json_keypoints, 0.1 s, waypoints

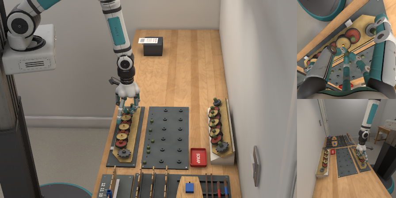R 454 -76 77, 0 0 -100, 97 -25 0, 12, tips 0 -14 146, 97 -32 141, 8 11 146, -8 11 146, -102 -33 138. Base. Camera 293 -1779 1173, 13 84 -52, 99 -17 -4
{"arm": {"points": [454.3, -76.1, 197.2, 438.9, -72.3, 77.2, 469.6, -80.3, 77.2], "thumb": [0.0, -14.0, 146.4], "index": [97.5, -31.6, 140.7], "middle": [8.2, 10.9, 146.1], "ring": [-8.2, 11.3, 146.4], "little": [-101.9, -33.3, 137.8]}, "base": [0.0, 0.0, 0.000]}

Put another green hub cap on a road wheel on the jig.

{"arm": {"points": [437.7, -70.9, 188.3, 427.4, -68.5, 68.3, 446.8, -73.5, 68.2], "thumb": [0.0, -10.7, 144.9], "index": [99.7, -32.7, 139.4], "middle": [7.2, 9.9, 145.1], "ring": [-7.1, 9.3, 145.2], "little": [-99.9, -32.4, 139.2]}, "base": [-0.6, 0.5, 0.000]}
